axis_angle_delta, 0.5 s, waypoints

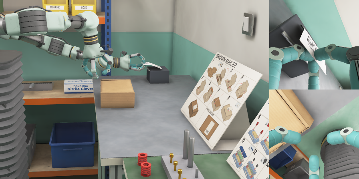R 593 -88 901, 16 8 -98, -88 -45 -18, 44, tips 0 -30 132, 26 15 133, -26 15 133. L 823 432 853, 99 13 -5, 5 0 100, 0, tips 0 8 132, 5 -4 133, -6 -4 132. Base. Camera 715 -1670 1288, 2 96 -27, 100 -2 2

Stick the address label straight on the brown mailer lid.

right position: 12.9 6.1 -1.1; rotation: 0.47 -0.88 0.09 18.9; thumb: 0.0 0.0 0.0; index: 0.0 0.0 0.0; middle: 0.0 0.0 0.0
left position: -5.4 -10.4 3.2; rotation: 0.01 0.61 -0.79 1.0; thumb: 0.0 -0.9 -0.7; index: -1.3 0.8 -1.1; middle: 1.2 0.7 -1.0
base: 0.0 0.0 0.0
